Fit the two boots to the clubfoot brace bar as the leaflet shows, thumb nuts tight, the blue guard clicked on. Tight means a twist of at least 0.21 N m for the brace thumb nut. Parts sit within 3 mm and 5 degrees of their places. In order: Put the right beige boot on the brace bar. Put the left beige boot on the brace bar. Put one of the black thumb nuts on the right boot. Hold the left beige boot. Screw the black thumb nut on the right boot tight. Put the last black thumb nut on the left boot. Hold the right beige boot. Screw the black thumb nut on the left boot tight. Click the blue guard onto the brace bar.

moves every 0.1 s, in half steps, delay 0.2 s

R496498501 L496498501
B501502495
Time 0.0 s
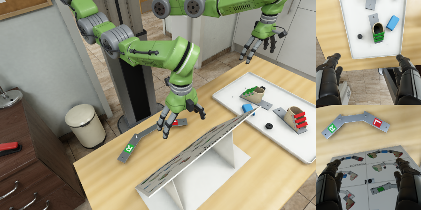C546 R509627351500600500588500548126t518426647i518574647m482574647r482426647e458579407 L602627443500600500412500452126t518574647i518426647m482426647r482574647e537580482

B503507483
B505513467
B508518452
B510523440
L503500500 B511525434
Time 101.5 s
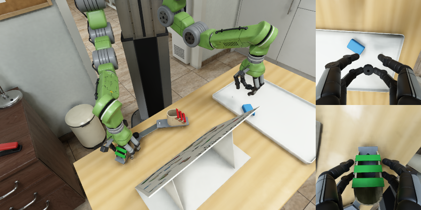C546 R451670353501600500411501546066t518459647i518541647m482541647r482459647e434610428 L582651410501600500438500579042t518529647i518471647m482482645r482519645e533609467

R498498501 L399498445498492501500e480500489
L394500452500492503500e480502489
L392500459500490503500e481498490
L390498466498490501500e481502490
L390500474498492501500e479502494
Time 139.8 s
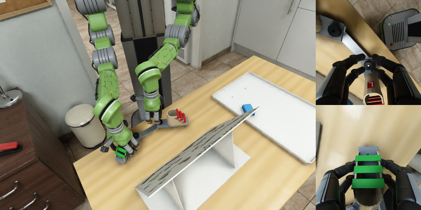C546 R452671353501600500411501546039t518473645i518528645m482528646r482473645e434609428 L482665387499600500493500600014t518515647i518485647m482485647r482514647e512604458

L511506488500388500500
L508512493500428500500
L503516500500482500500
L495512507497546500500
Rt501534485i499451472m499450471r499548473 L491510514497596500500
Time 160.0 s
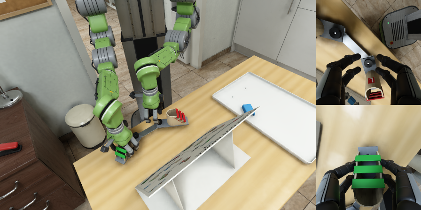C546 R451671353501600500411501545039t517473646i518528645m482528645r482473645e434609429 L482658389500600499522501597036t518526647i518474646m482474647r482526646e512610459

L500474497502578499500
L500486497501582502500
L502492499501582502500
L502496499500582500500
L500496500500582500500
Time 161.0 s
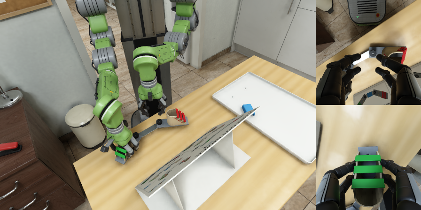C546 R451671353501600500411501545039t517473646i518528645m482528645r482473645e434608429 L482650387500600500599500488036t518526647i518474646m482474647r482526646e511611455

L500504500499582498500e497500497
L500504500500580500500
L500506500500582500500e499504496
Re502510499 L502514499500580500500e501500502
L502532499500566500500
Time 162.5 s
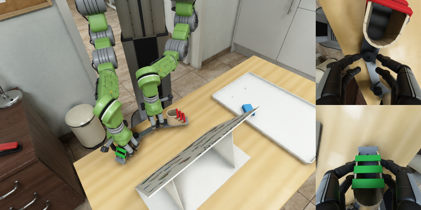C546 R451671353501600500411501545039t517473646i518528645m482528645r482473645e434609429 L482669386500600500531500405036t518526647i518474646m482474647r482526646e511621456

hold
L501500502500500500500
Lt500497500i500503500m500503500r500497500
Lt500495500i500505500m500505500r500495500
L498500501m500505500
Lt500495500i500505500m500505500r500495500
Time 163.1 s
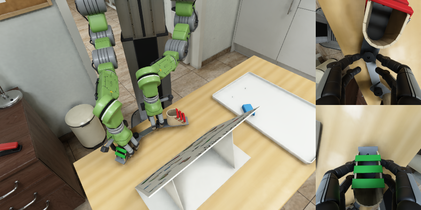C546 R451671353501600500411501545039t518473645i518528645m482528645r482473645e434609428 L482669386500600500531500405031t518524646i518476646m482476647r482524646e511621456

L501500502t500495500i500505500m500505500r500495500
L501500502t500495500i500505500m500505500r500495500
Lt500501500i500499500m500505500r500495500
Lm500505500r500495500
Li500500499m500505500r500495500
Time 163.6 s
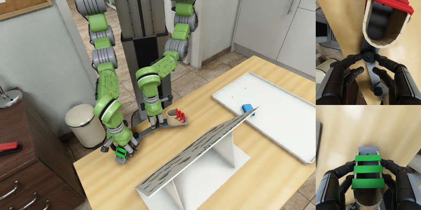C546 R451671353501600500411501545039t518473645i518528645m482528645r482473645e434609428 L482669386500600500531500405024t518520647i518480647m482483647r482517647e511621456

Lm500506500r500495500
Lm500506500r500495500
Lm500506500r500495500
Lm500506500r500495500
Lm500505500r500495500
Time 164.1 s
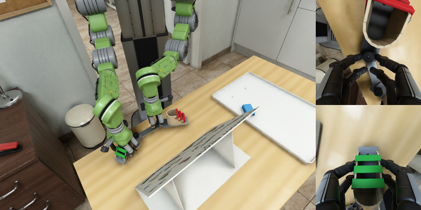C546 R451671353501600500411501545039t518473645i518528645m482528645r482473645e434609428 L482669387500600500531500405026t518521647i518479646m482491647r482510647e511622456

Lt500493498i500508498m500509496r500492497
Lt500478491i500529487m500528482r500473483
Lt500467482i500544473m500542466r500459467
L501498502500504500500t500464478i500547467m500544460r500456461
L500498506500524500500t500465479i500547467m500544461r500456462
L499498508500548500500r500457463
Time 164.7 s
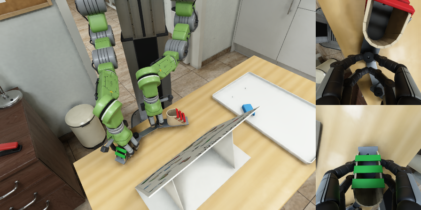C546 R452671353501600500411501545039t518473645i518528645m482528645r482473645e434609429 L482670386500600500530500405020t518518646i518482646m482496645r482505645e511622456

L499498511500558500500m500543462
L499498511500556500500
L499498508500536500500
hold
hold
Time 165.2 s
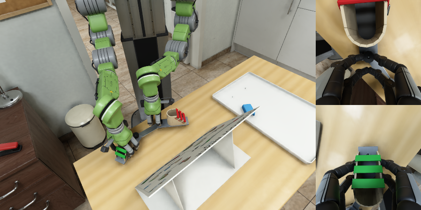C546 R452671353501600500411501545039t518473645i518528645m482528645r482473645e434609429 L482670388500600500489500401018t520517645i518483645m482496645r482505645e512624458

R500502503t500527490i499460482m499460480r499539482 L498496501t499473487i500537479m500535474r500465475
R500500503t500509497i500485496m500485496r500515496 Lt499490496i500514495m500514493r500486493
Rt500499500i500500501m500500501r500500501 Lt500501500i500500501m500500501r500500501
R500500503t500499500i500501500m500501500r500499500 Lt500501500i500499500m500499500r500501500
Rt500499500i500501500m500501500r500499500 Lt500502500i500499500m500499500r500501500
Rt500499500i500501500m500501500r500499500 L501498502t500502500i500499499m500499499r500501499
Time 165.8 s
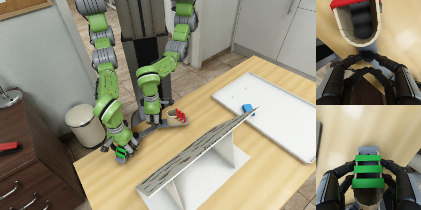C546 R451670353501600500411501546044t518470646i518530646m482530646r482470646e434609429 L482669388500600500486500401024t520520646i518480647m482494647r482508646e512623457

Rt500495500i500505500m500505500r500495500 Lt499505499i500495499m500494499r500506499
R500496503t500488500i500512500m500512500r500488500 L501496502t499512500i500488500m500482500r500518500
R500482503i500511500m500510500 L501484502t499516501i500483500m500474501r500524501
R501462502t500494500i500507500r500493500 L500466503t499512501i500488501m500478501r500521501
R500440500 L501446504t499505500i500495500m500486500
R496424495t500500501 L508432503500496500500t499499500r500506500
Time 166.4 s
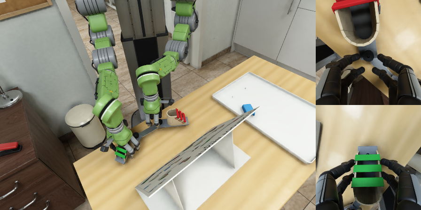C546 R451668353501600500411501546065t518459646i518540646m482540646r482460646e434607429 L482667388500600500486500401050t519534646i518467646m482475647r482525646e512622457

R479430473 L540436503500482500500i500501500
R464444447501500502500 L573452505500468500500
R457460439 L596476504502458499500
R460468442 L606492503502452499500
R469478455498500501500 L609500506502448499500
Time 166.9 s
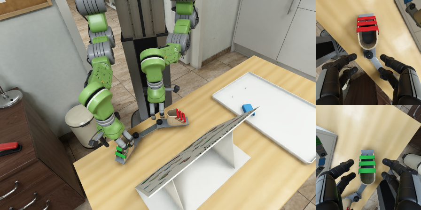C546 R446652345500600500411500546066t518459647i518541646m482541646r482459646e432597419 L493652389499600499503499400053t518535646i518465646m482466646r482534646e516613460

R479484473e495492473 L609500509500448500500
R491490489e498504486 L610498508500450500500
L610500508502450499500
L610500508500450497500
L610500510500450497500
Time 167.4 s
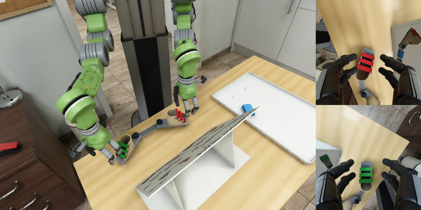C546 R440648337500600500411500546066t518459647i518541646m482541646r482459646e431594413 L522652390499600500548500412053t518535646i518465646m482466646r482534646e523612464

L608500514500450497500
Re500498497 L608500520500448497500e523504496
L606500524500450497500e523502493
L606500524502450499500e526498490
L608498523499450498500e531496487
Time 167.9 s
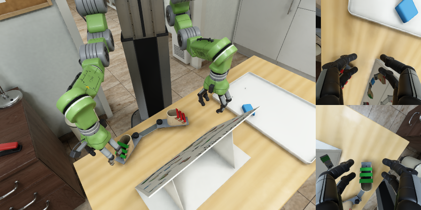C546 R440648336500600500411500546066t518459647i518541646m482541646r482459646e431594413 L551652393499600500583501444053t518535646i518465646m482466646r482534646e529612463

L606500521499450498500e534498484
L605504523500450497500e537498484
L598512521500454497500
L578526517500464497500
L554540514500474497500
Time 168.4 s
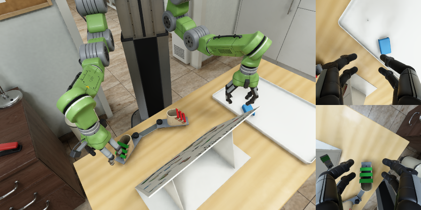C546 R440648336500600500411500546066t518459647i518541646m482541646r482459646e431594413 L580653399499600500599501487053t518535646i518465646m482466646r482534646e539610460

L531540508500484497500
L514530504500492497500
L504516502
hold
hold
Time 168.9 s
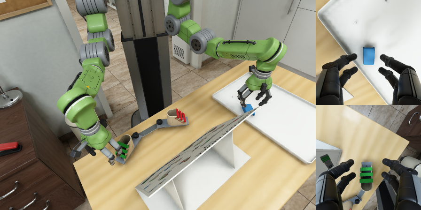C546 R440648336500600500411500546066t518459647i518541646m482541646r482459646e431594413 L591662401500600501600500505053t518535646i518465646m482466646r482534646e542614459

hold
hold
hold
R497500503
L497498503
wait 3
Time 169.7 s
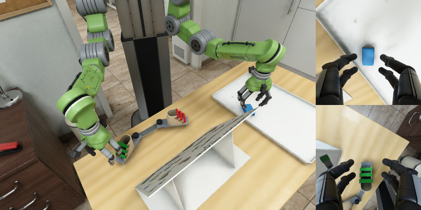C546 R440648337500600500411500546066t518459647i518541646m482541646r482459646e431594413 L591662401500600500600500504053t518535646i518465646m482466646r482534646e542615459

L497512503
L497526503498500501500e497504503
L497534503
L498534501
L498530501
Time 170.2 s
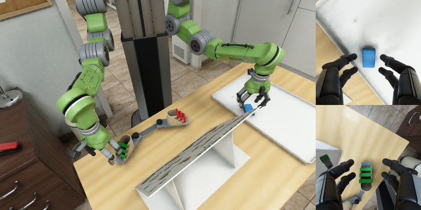C546 R440648336500600500411500546066t518459647i518541646m482541646r482459646e431594413 L591666401499600500600501504053t518535646i518465646m482466646r482534646e541615459

R498498501 L498522501
L498516501499500498500
L498510501
L498504501
hold
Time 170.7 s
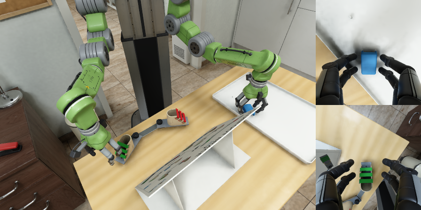C546 R440648336500600500411500546066t518459647i518541646m482541646r482459646e431594413 L590673401500600500600500504053t518535646i518465646m482466646r482534646e541618460

hold
Lt500497500i500503500m500503500r500497500
L498500501t500492500i500508500m500508500r500492500
Lt500488500i500512500m500512500r500488500
Lt500488500i500512500m500512500r500488500
Lt500495500i500505500m500505500r500495500
Lt500487495i500520493m500519493r500481493
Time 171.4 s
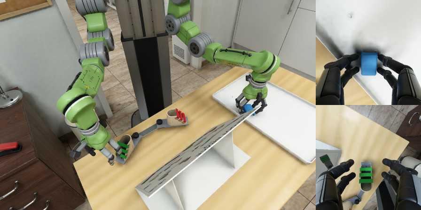C546 R440648336500600500411500546066t518459647i518541646m482541646r482459646e431594413 L590673401500600500600500504036t518526647i518473647m482474647r482526647e541619460

Lt500474487i500539480m500538480r500462480
Lt500464480i500550468m500549468r500451468
Lt500465481i500548469m500548470r500452470
L500496503i500548470r500453471
L500482503
L498462501t500467482
L493440501
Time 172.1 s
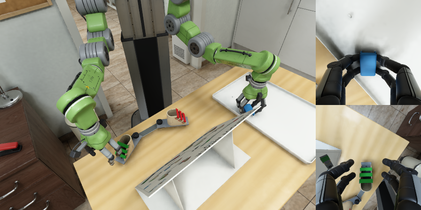C546 R440648336500600500411500546066t518459647i518541646m482541646r482459646e431594413 L591673401500600500600500504031t518523646i518476646m482476646r482523645e541618460

L484426500500504500500
L461422494500512500500
L431430488501518502500e479474500
L406456484501524502500e470492505
L394482481501528502500e464504510
